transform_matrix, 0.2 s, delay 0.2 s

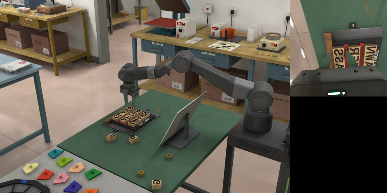R 805 143 67, 0 0 -100, -100 0 0, 49. Base. Camera -400 1598 1024, 54 -72 -43, -81 -59 -2
matrix: -0.004 -1.000 -0.002 0.805 -1.000 0.004 0.000 0.143 0.000 0.002 -1.000 0.067; gripper: 0.049
base: 0.000 0.000 0.000

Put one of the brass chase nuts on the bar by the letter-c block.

base: 0.014 0.058 0.000
